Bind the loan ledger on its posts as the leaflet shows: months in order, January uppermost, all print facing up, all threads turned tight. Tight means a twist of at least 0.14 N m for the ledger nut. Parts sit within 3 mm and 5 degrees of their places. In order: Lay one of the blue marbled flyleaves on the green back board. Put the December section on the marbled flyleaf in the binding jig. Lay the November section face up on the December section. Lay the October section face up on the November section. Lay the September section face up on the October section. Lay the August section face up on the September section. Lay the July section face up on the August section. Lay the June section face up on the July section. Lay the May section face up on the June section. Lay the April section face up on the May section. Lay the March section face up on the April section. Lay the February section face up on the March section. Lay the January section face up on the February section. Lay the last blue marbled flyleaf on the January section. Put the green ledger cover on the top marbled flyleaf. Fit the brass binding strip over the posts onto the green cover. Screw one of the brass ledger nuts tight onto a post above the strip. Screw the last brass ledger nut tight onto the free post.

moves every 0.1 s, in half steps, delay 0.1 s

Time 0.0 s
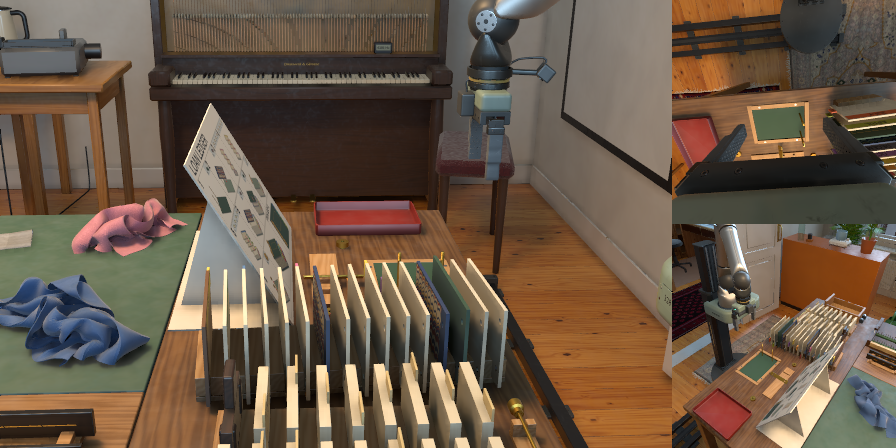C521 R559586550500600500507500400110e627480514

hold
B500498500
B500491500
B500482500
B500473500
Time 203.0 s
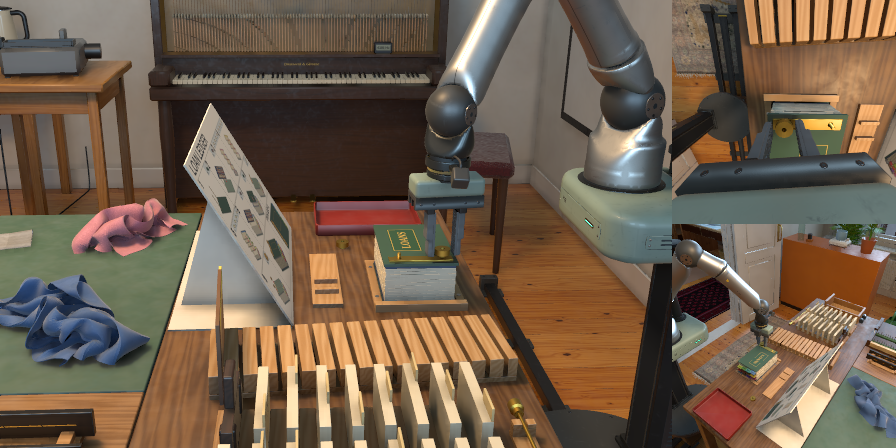C521 R543619537500600500404500473032e588499586

R500500500500394500500
R500500500500394500500e471510533
R500500500500392500500
R498500502500392500500
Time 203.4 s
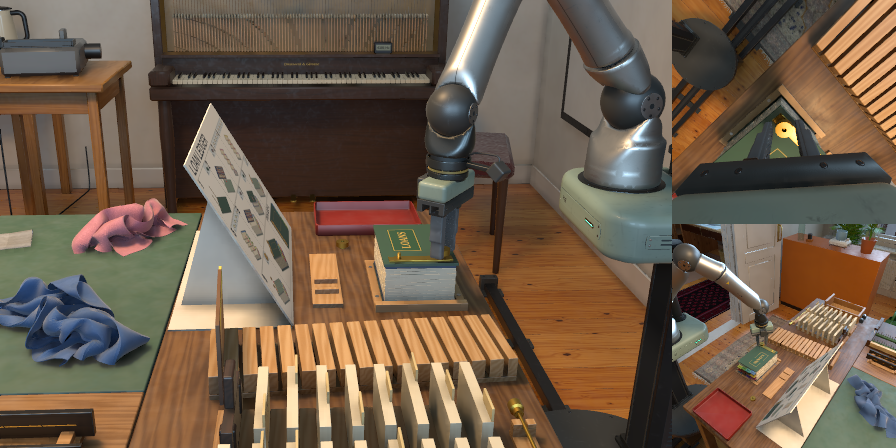C521 R543619537499600500456500410032e583500593

R500500500502394500500
R500502500502394500500
R500500500500394498500
R500500500500392498500e469522535
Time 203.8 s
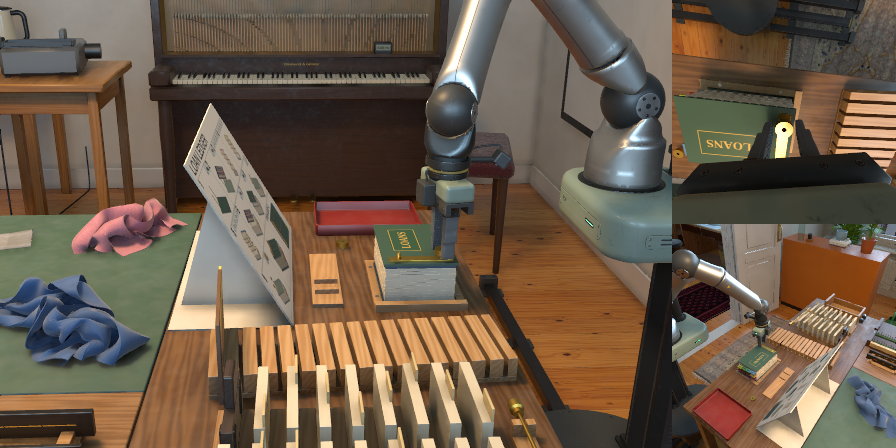C521 R543619537500600500546500411032e576504600

R500500500500392500500
R500500500500394500500
R502500500500394500500
R500500500500392500500e472528531
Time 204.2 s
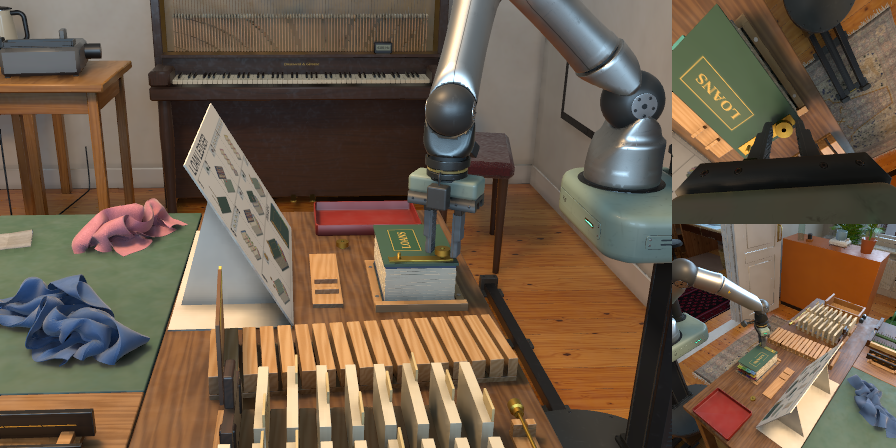C521 R543619537500600500597500474032e570509607

R500502500500392500500
R498502500500394500500
R500500500500394500500e474532526
R500500500500392500500
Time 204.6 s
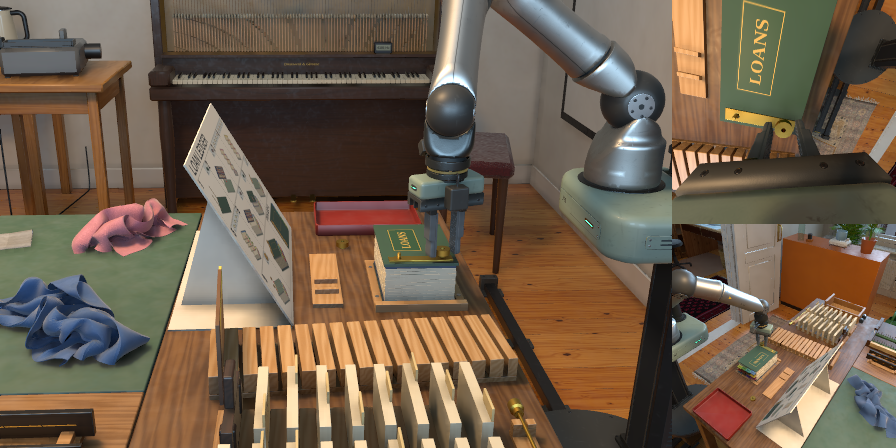C521 R543619537500600500584500554032e564516613

R500500500500392500500
R500500498500406500500
R500500500500426500500e482526517
R500500500500452500500
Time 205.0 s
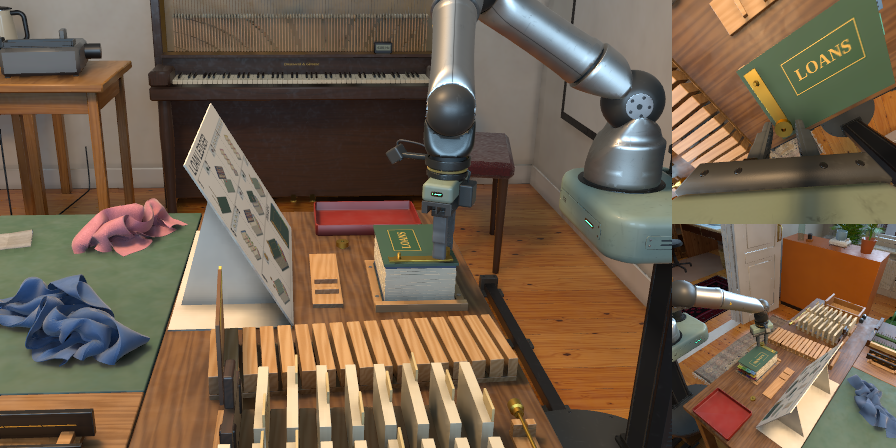C521 R543619537500600500523500597032e559522618

R500502500500480500500
hold
hold
R500500500500502500468
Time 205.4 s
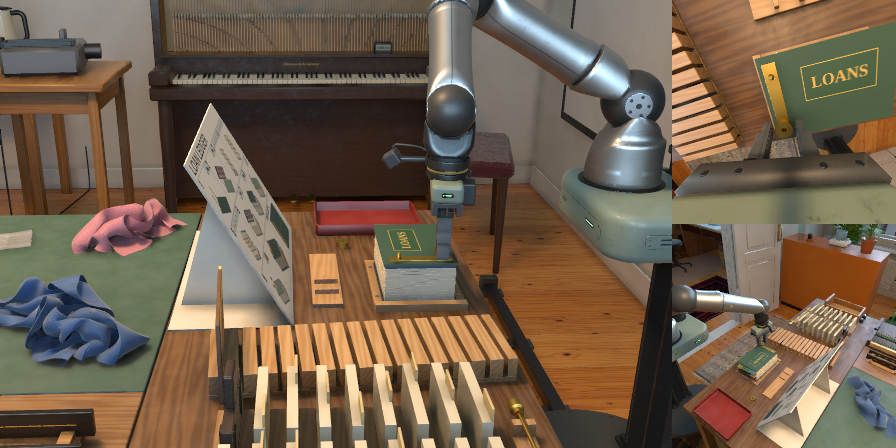C521 R543619537500600500508500600032e559523618

hold
hold
hold
R500500500500504500500
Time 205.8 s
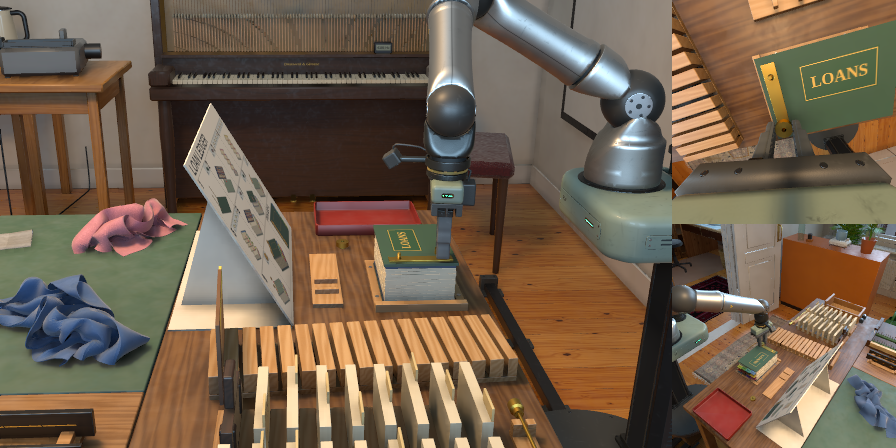C521 R543619537500600500509500600023e559523618

R500500500500522500500
R500500500500546500500
R500500500500574500500
R500500500500596500500e520472483
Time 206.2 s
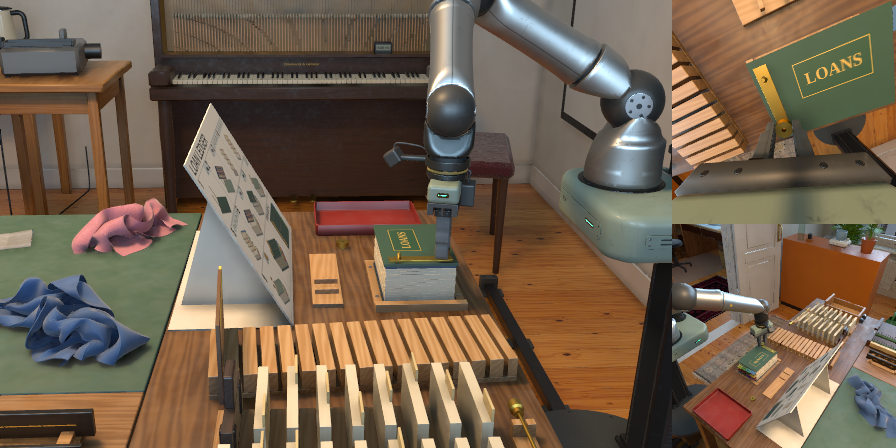C521 R543619537500600500534500594023e561519616

R500500500500606500500
R500500500500608500500
R500500502500608500500e523472476
R500500502500608500500
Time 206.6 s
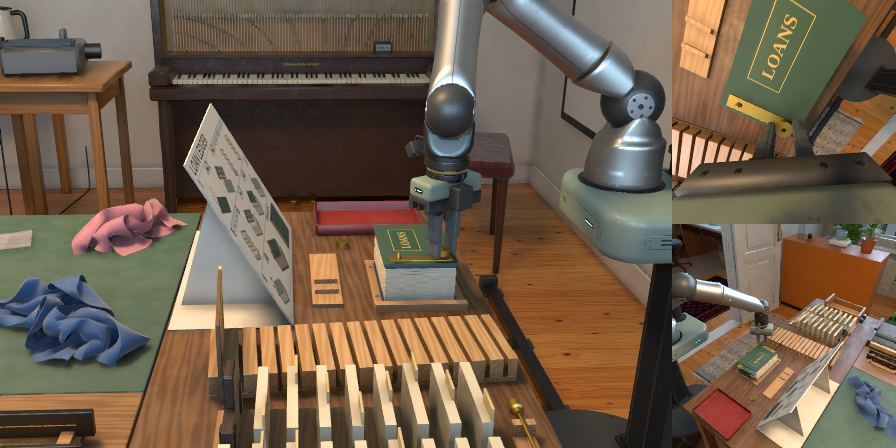C521 R543619537500600500592500540023e566513611

R500500502500606500500
R500500502502606500500
R500498502502608500500e524478472
R500498500500608500500
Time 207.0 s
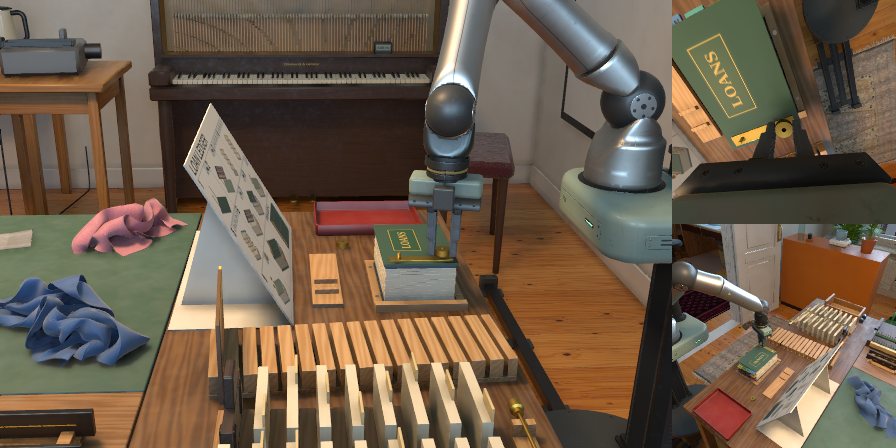C521 R543619537500600500591500459023e572507605

R500498500500606500500
R500498500502606500500
R500498502500608500500
R500498502500608500500e524486474
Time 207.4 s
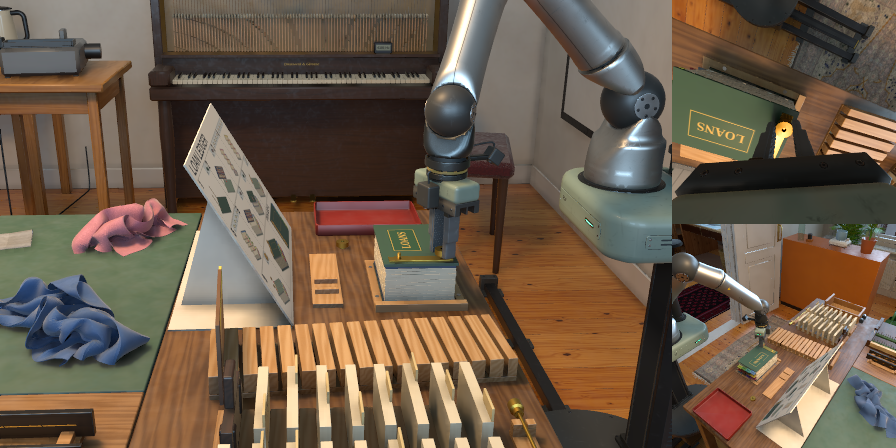C521 R543619537500600500531500405023e578502598

R500498500500608500500
R500498500500606500500
R500498500500606500500
R500498500500608500500e522492474
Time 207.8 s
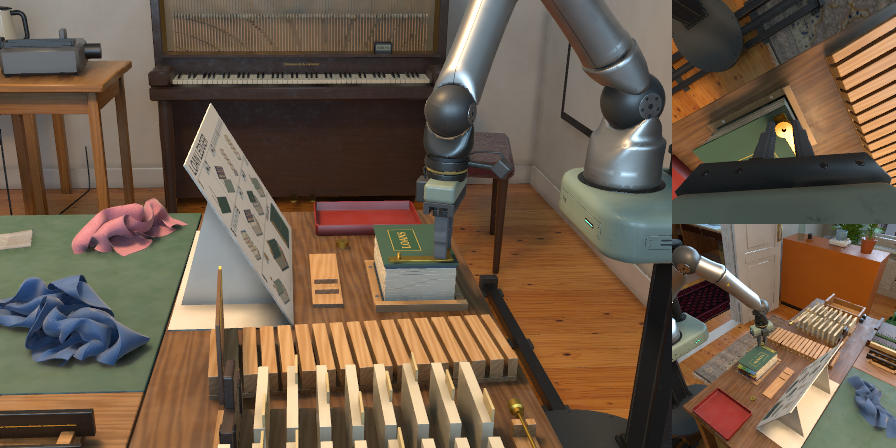C521 R543619537500600500450500413023e584500591

R500498500500608500500
R500498500500606500500
R500498500502606500500
R500498500502604500500
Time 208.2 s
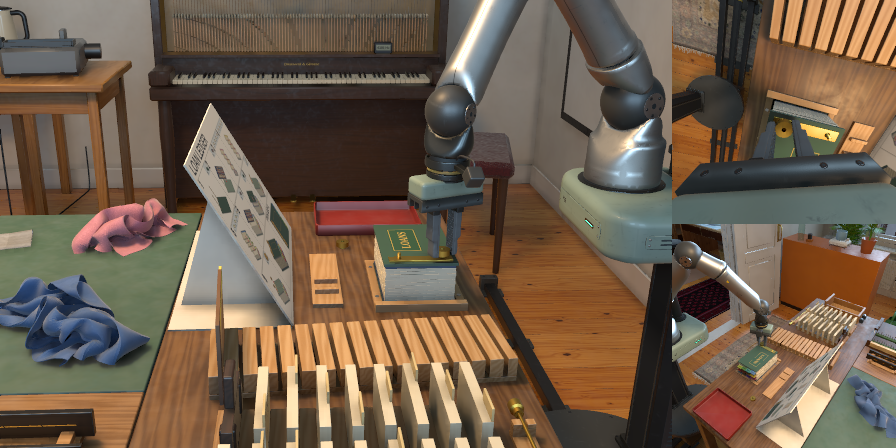C521 R543619537500600500402500478023e589498585

R500498500500584500500
R500498500500558500500e509496493
R500498500500530500500
hold
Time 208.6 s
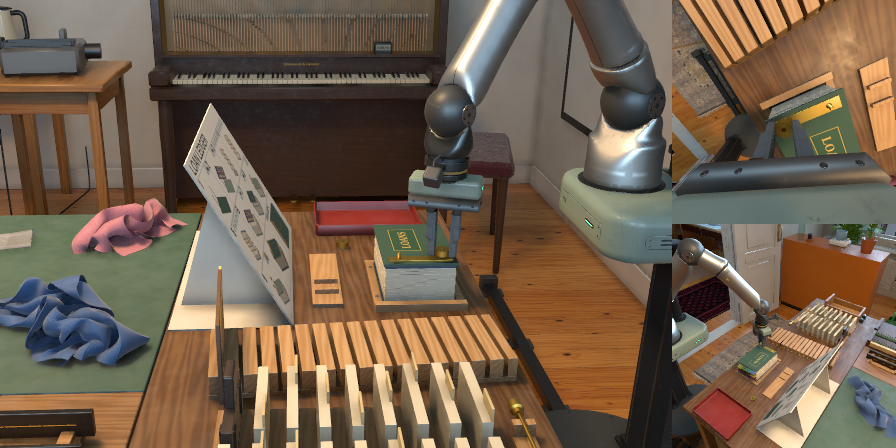C521 R543619537500600500406500534023e591498582

hold
R500498500500500500510
R500498500500500500509
hold
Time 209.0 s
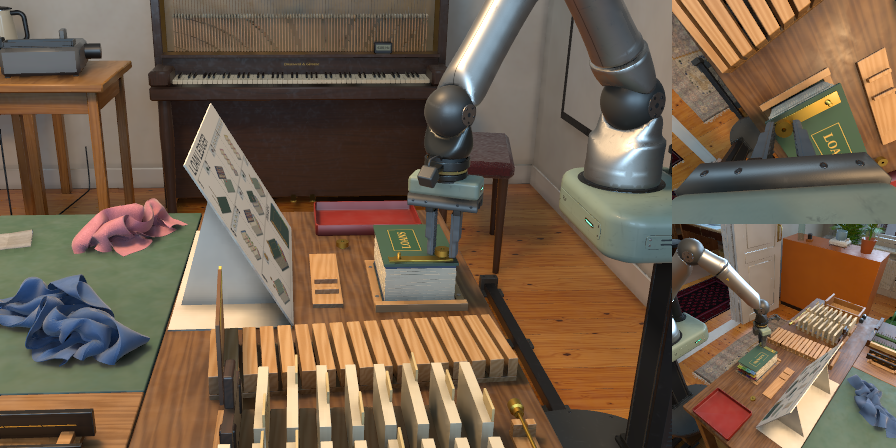C521 R543619537500600500407500536033e591498582

hold
R500500500500496500500
R500500500500476500500
R500500500500452500500
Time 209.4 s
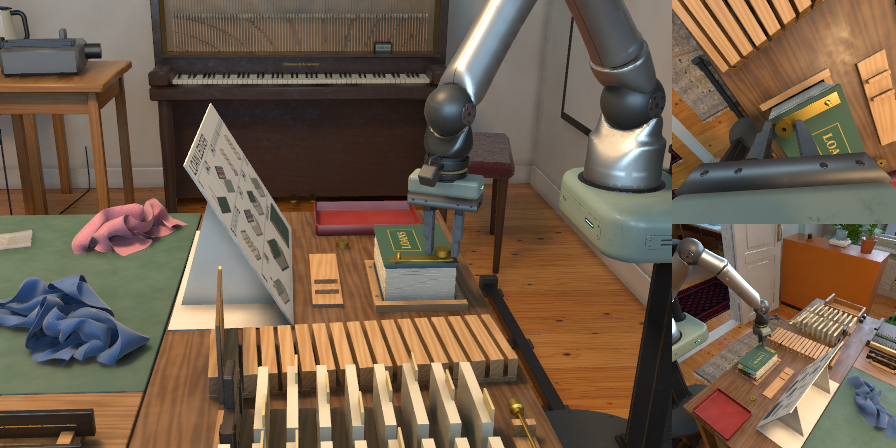C521 R543619537500600500404500528032e591498582

R500502502500424500500
R500502502500402500500
R500500500500394500500
R500498500500392500500e475506532
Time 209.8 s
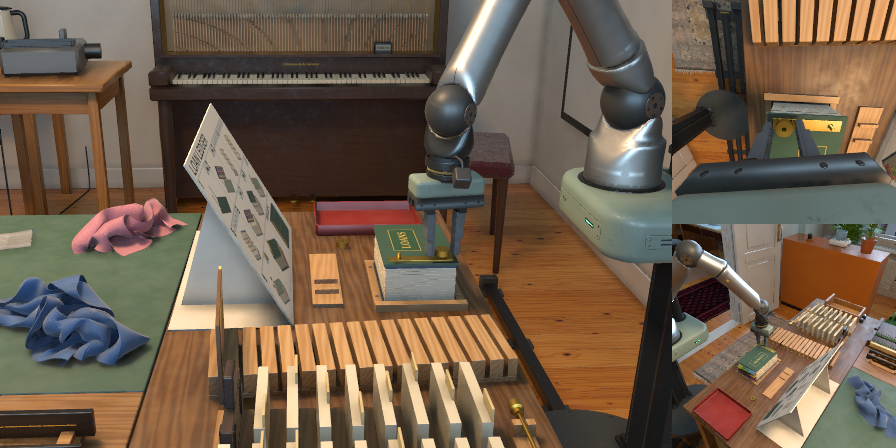C521 R543619537500600500409500460032e587499587

R500500500500392500500
R500500500500394500500
R502500500500394500500
R500500500500394498500
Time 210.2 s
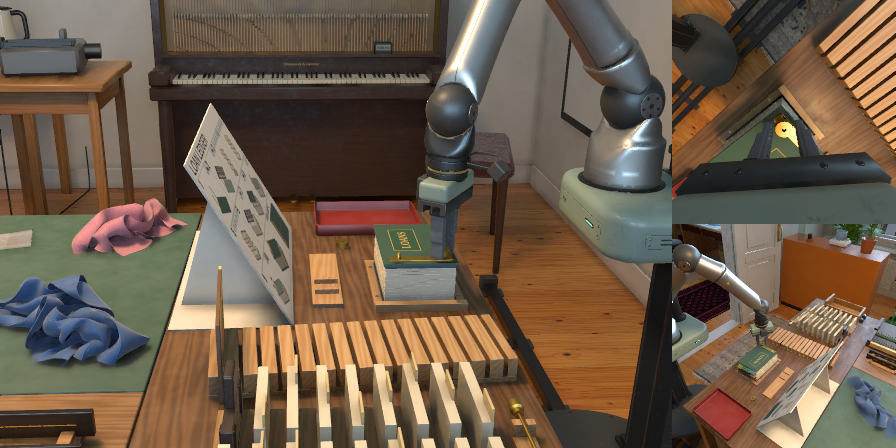C521 R543619537499600500469500405032e582500593

R500502500500392498500e469516533
R500502500500392500500
R500500500500394500500
R500500500500394500500e472520531
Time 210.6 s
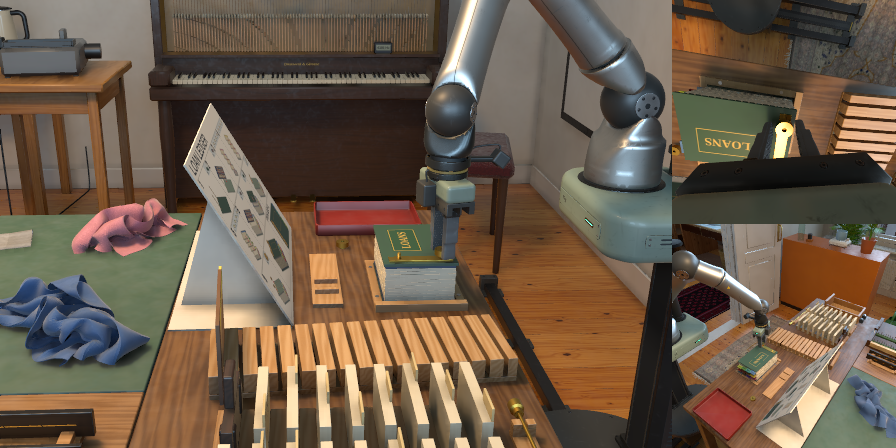C521 R543619537500600500549500413032e576504600

R498500500500392500500
R500500500500394500500
R500500500500394500500
R500500500500392500500e470528531
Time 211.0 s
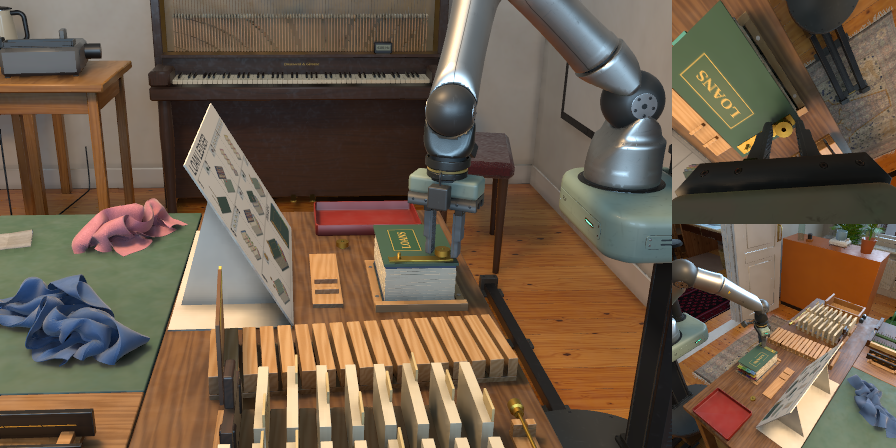C521 R543619537500600500595500468032e571507605

R500500500500392500500
R500500500500394500500
R502500500500394500500
R500502500500392500500e474534526
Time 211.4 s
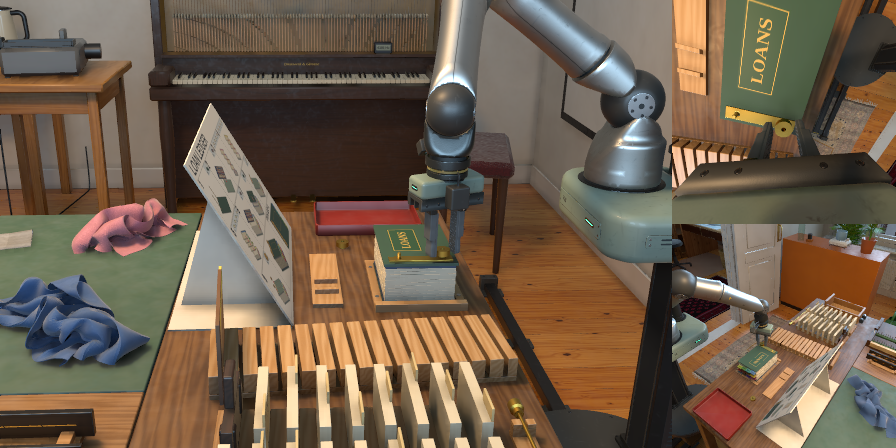C521 R543619537500600500588500548032e565513611

R500502500500392500500
R500500500500398500500
R500500500500416500500e483528519
R500500500500438500500
